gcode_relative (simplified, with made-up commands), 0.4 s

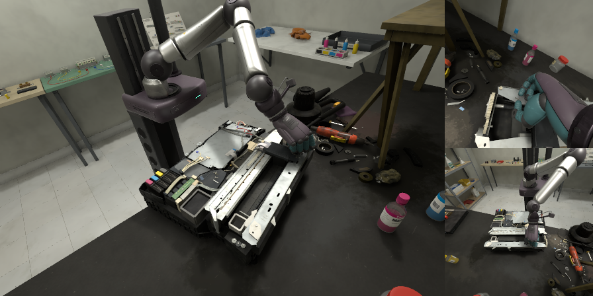R 620 62 104, 9 22 -97, 97 -25 3, 4, tips 17 34 106, 18 61 107, 6 43 73, -10 40 65, -21 39 59. Base. Camera 804 -498 583, -53 57 -63, 78 61 -11

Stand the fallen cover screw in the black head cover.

G91 G1 X0.3 Y0.0 Z-3.0 A0.0 B0.0 C0.0 S1.6
M100 (index) 0.0 -1.1 -0.6
M100 (middle) 0.1 0.0 -0.8
M100 (ring) 0.1 0.0 0.1
M100 (little) -0.2 -0.1 -1.5
